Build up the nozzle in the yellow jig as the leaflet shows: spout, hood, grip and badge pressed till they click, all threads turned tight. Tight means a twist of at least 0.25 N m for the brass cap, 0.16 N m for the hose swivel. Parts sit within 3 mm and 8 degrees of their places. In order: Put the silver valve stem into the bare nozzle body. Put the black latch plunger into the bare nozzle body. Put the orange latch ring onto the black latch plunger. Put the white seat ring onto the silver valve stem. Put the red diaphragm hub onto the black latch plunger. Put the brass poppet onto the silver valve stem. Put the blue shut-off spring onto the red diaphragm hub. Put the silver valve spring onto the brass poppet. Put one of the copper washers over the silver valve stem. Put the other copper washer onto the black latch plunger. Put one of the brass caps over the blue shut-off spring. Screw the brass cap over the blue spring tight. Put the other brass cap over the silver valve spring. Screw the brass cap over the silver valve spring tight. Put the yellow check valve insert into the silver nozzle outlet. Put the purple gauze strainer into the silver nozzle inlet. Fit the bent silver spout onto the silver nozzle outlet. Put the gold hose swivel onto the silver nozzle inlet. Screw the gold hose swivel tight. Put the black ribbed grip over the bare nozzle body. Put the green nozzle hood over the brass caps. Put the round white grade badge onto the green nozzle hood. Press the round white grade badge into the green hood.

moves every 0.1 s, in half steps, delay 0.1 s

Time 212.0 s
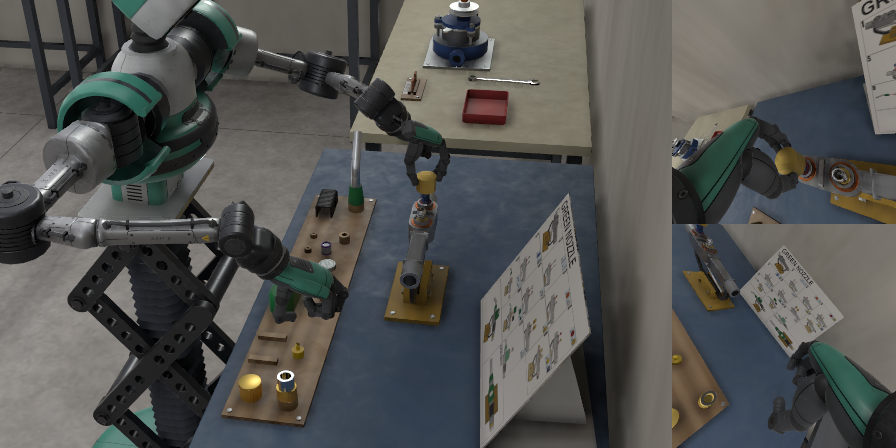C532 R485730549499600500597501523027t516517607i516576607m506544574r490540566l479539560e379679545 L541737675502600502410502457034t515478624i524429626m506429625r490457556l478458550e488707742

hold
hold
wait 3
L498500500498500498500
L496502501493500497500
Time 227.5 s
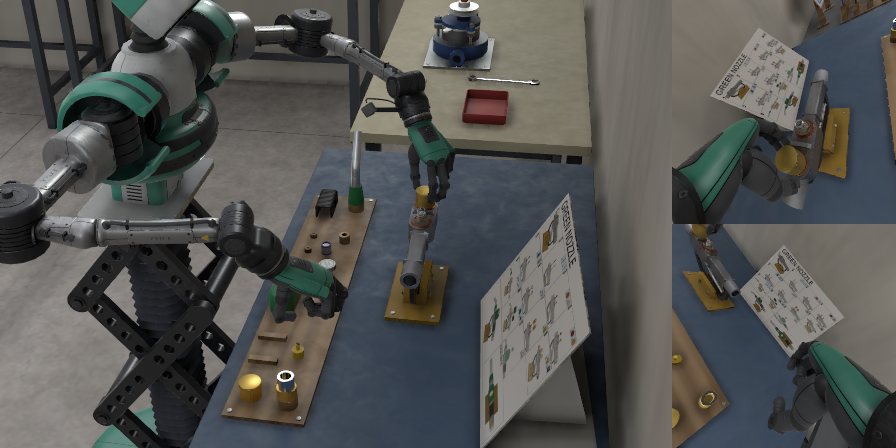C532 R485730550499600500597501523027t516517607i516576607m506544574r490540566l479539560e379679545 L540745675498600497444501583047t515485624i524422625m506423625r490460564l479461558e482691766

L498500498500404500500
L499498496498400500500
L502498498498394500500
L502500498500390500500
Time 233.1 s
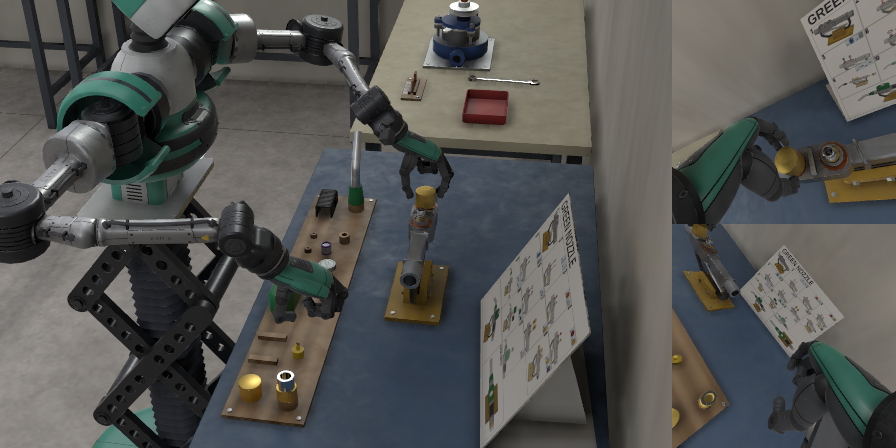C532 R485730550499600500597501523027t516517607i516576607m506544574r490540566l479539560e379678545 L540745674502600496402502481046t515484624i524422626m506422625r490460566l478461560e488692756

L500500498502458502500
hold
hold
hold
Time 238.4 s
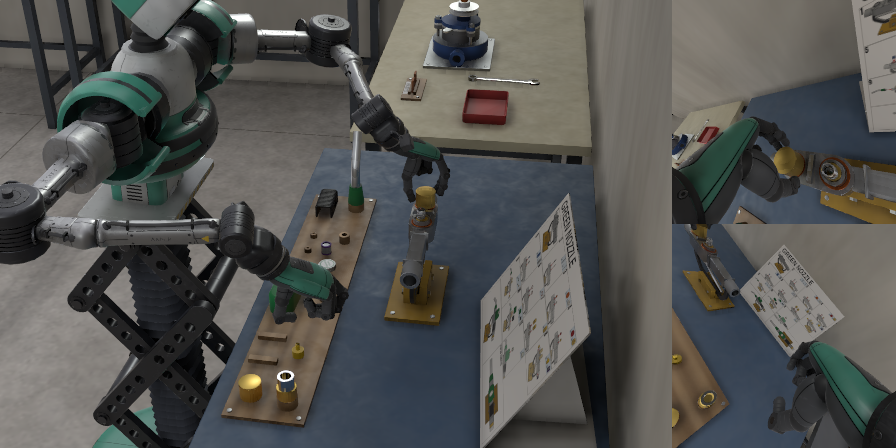C532 R485730549499600500597501523027t516517607i516576607m506544574r490540566l479539560e379678545 L540745674503600497411502455047t515484624i524422626m507423625r490460566l479461560e492689746

hold
hold
L500500500500502500500t500498500i500503500m500503500
Lt500495500i500506500m500505500
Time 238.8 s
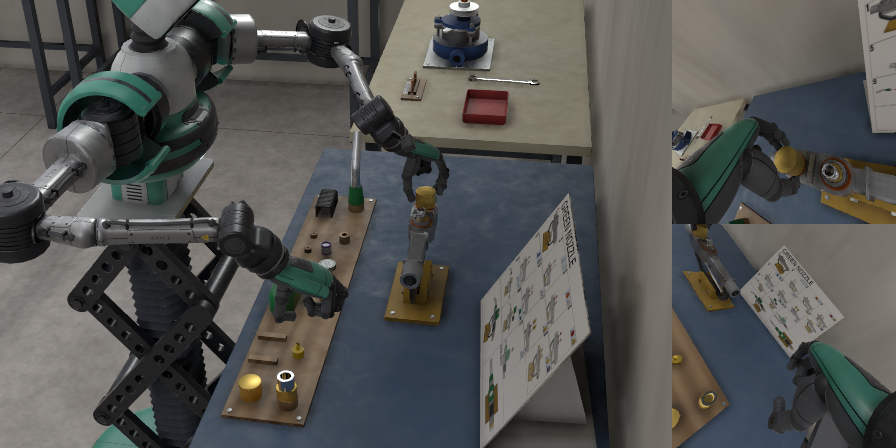C532 R485730550499600500597501523027t516517607i516576607m506544574r490540566l479539560e379678545 L540745674503600498411502454047t515484624i524422626m507423625r490460566l479461560e493689746

L500500502500506500500m500505500
L500500502500516500500t500496500i500506500m500502500
L498500502500550500500t500496501i500501500m500500499
L498498500500586500500t500497500e471484574
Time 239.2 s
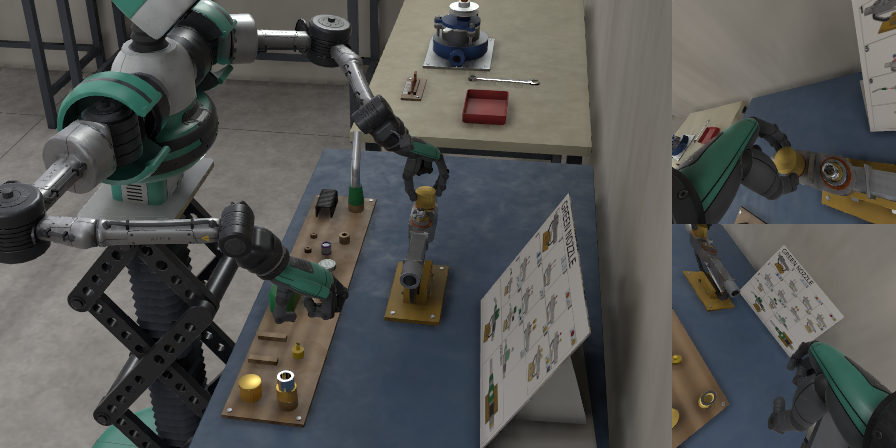C532 R485730550499600500597501523027t516517607i516576607m506544574r490540566l479539560e379678545 L540745674503600498407502463038t515480624i524427626m507426626r490460566l479461560e491689750

L498498502500606500500t499500500i500503500m500501500
L501498504500608500500t500490498i499509498m500507499r500500499l500500499
L501498504500602498500t501478494i499515496m499513497r500500497l500500497e467484556
L500500502500596498500t503470490i498519495m499516495l501500497e479476535
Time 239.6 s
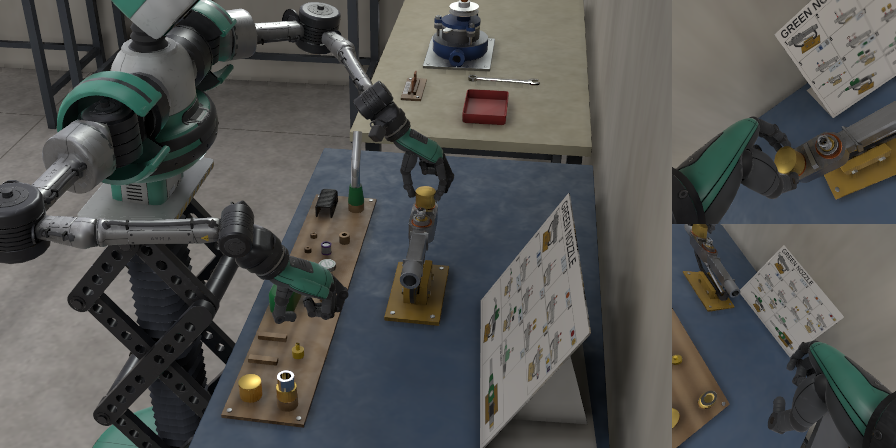C532 R485730550499600500597501523027t516517607i516576607m506544574r490540566l479539560e379678545 L540746675500600497403501524036t515478624i524427626m507427625r490460566l479461559e486686762

L500498502500590500500r500500497
L500498502498586500500t502470490i498519495m500515495r500500497l501499498
L500498502498582500500t502471490l501500498
L502498502498584500500r500500497l500500498
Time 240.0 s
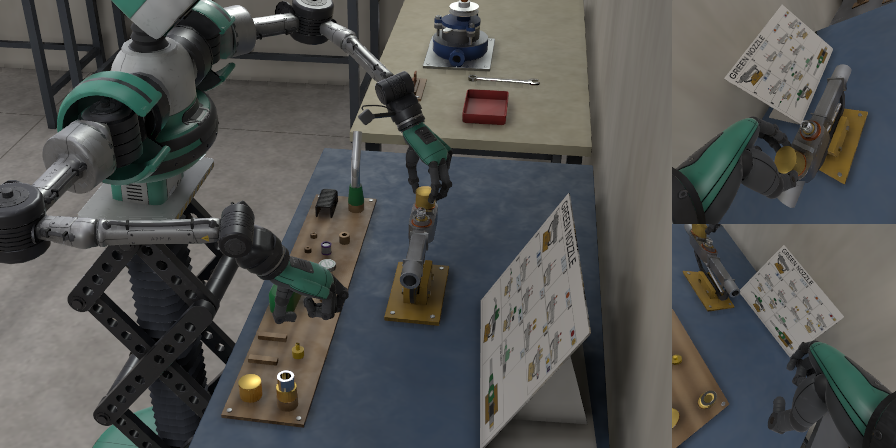C532 R485730549499600500597501523027t516517607i516576607m506544574r490540566l479539560e379678545 L540746675498600498438501578033t516476624i524428626m506428625r490460562l479460556e483683766

L502498502500586500500r500500497l500500498
L500498502500592500500
L500500500500600500500r500499497l500499498
L500500500500608500500e543510405
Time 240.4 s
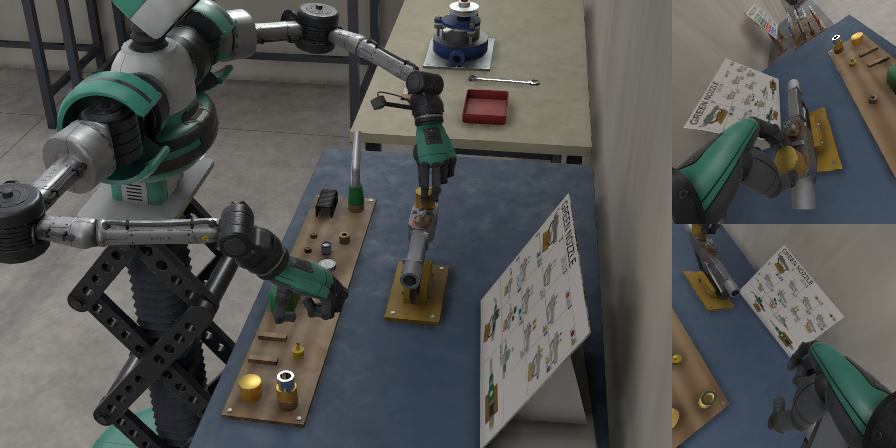C532 R485730549499600500597501523027t516517607i516576607m506544574r490540566l479539560e379678545 L541746675497600499503501600033t516476624i525428626m506428625r490460559l479460554e488689756

L500500500500610502500
L500500500500610502500r499499499l500499498
L498500500502610500500t502478494i497516496m500512496r499499499e528486361
L498500500502590500500t502477493m500513496
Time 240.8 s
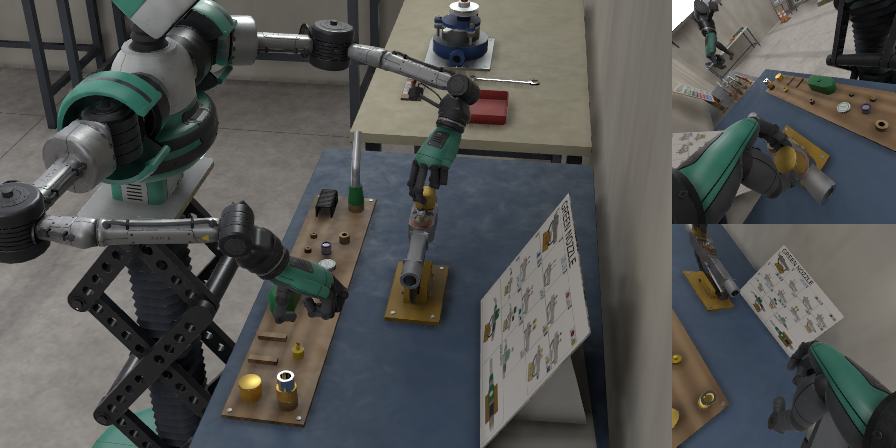C532 R485730549499600500597501523027t516517607i516576607m506544574r490540566l479539560e379678545 L541745675496600500565502576033t515476624i525429626m506428625r490459557l479459552e495689737

L498500500502550500500t503473492i497517496m499514496r500499499
Lt503474492m499513496
Lt502478494i498514497m500509497r500499499
hold
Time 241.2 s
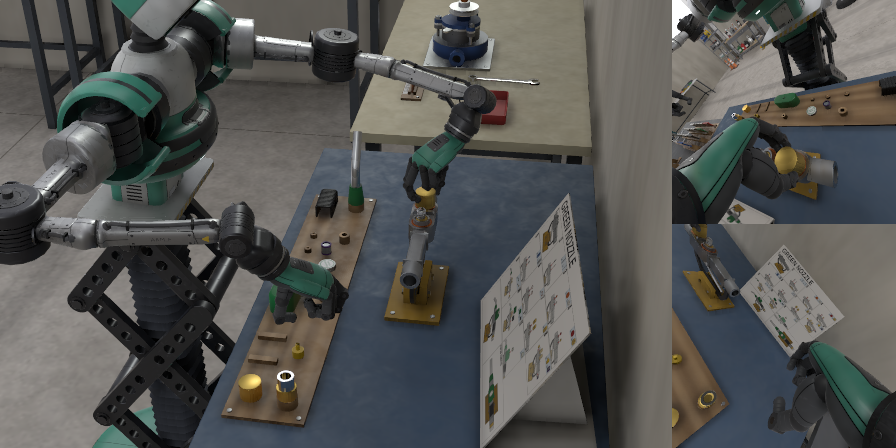C532 R485730549499600500597501523027t516517607i516576607m506544574r490540566l479539560e379678545 L541745674497600502590502543033t515478624i524429626m506429625r490458556l478458551e496687722

L500500502500498500500t501488497i499508498m500505498
L500500502500496500500t500499500i500501500m499501500
L501500504500476500500t500501500i500499500m499500500
L503500504500436500500t500501500i500499500m500499500
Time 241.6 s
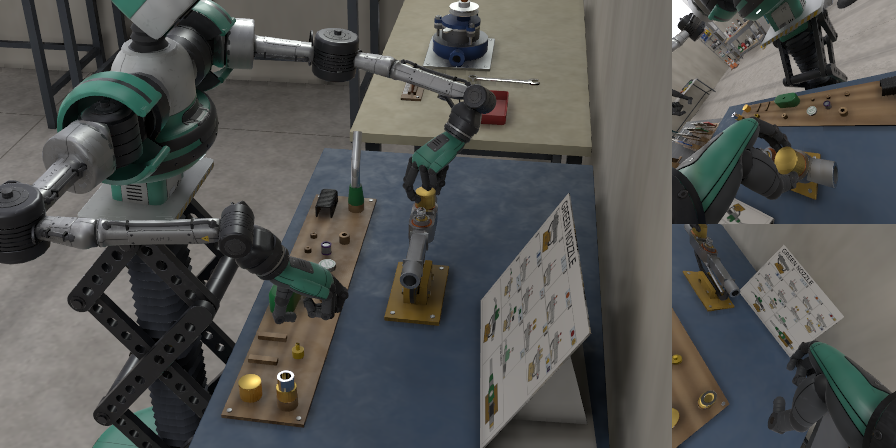C532 R485730549499600500597501523027t516517607i516576607m506544574r490540566l479539560e379678545 L541745674497600502590502544035t515478624i524429626m506428625r490457556l478458551e496687722

L503500505500404500500t501501500i500498500m500498500e484504626
L501498506498390498500t501502500i500498500m500498500
L499496504498388498500t500506500i499494499m500495499r500501504l500500502
L498496502498388500500t500504500m501495499l500501503e457486613
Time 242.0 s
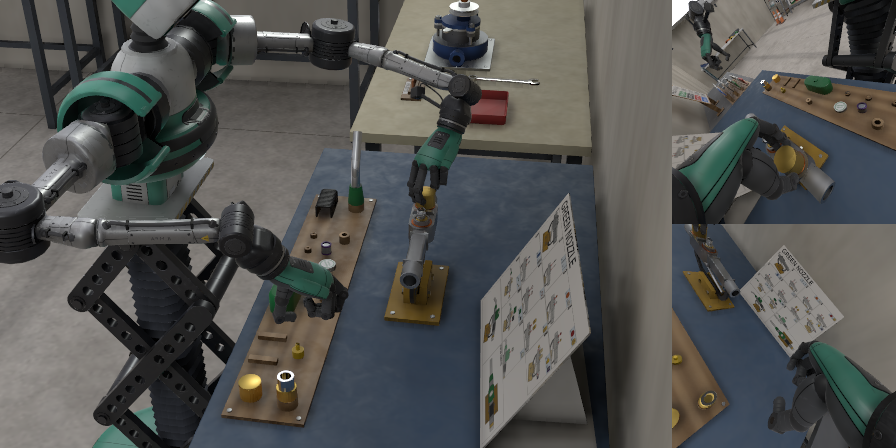C532 R485730550499600500597501523027t516517607i516576607m506544574r490540566l479539560e379678545 L541746675496600501552501586040t516480624i524425626m506425626r490457556l478458551e493688743

L498496500496392501500m501495499r500502507l501502506
L498496498496402499500i501500500m501499500l500501504
L498496498498410498500i501502500m500502500r500500504
L496498499498418498500r500500502l500500502e483466528
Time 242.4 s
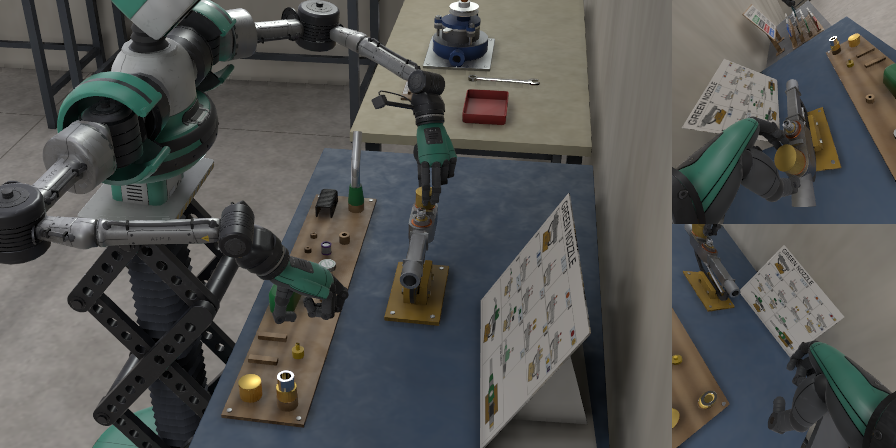C532 R485730550499600500597501523027t516517607i516576607m506544574r490540566l479539560e379679545 L541746675497600498471501596049t515484624i524421625m507420625r490460563l478460556e484683764

L495498497498422500500i500501500r500500502
L495498497498424500500r500500502e493510508
L497500496500414500500r500500502l500500501e498546498
L500500500498400500500l500500501
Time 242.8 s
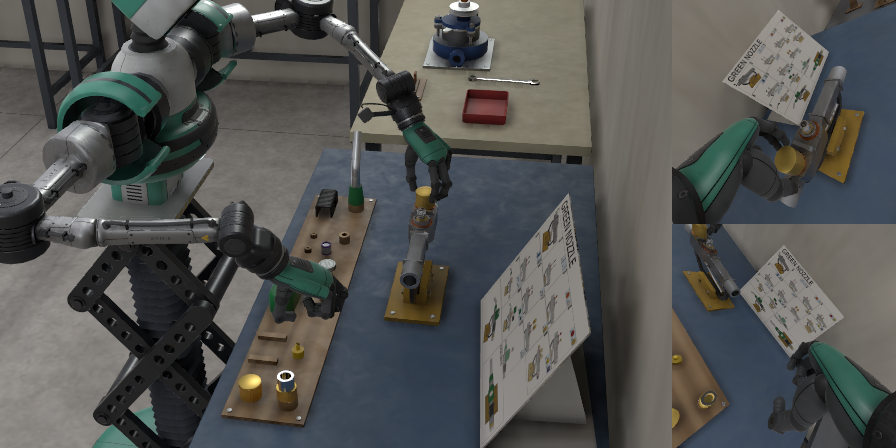C532 R485730549499600500597501523027t516517607i516576607m506544574r490540566l479539560e379678545 L540746675499600497425501566047t515484624i524422625m506422625r490459565l478460558e483684766

L502498498498392500500
L503498495500390500500
L501500494500388500500
L499500496502390500500l501501501e541512405
